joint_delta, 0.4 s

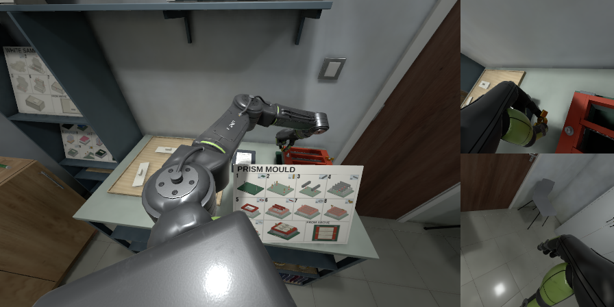R joints 129 93 -83 126 -85 96 -147, 333 -382 1209, 0 0 -100, 100 1 0, 96, tips 15 -12 123, 21 106 124, 4 106 125, -13 107 122, -28 104 102. L joints 89 48 -106 64 66 -96 125, 529 489 935, -2 0 -100, 30 -96 -1, 4, tips 16 -33 124, 16 -58 126, 7 -45 63, -10 -43 56, -22 -42 51. Torso joints 461. Base. Head 66 43. Camera 60 72 1435, 30 67 -68, 91 -41 0

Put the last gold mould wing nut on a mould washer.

R500498500500499500501500t500500500 L500500500499500501499496t502487496i502510497m500500500r500500500l500500500 B505495485
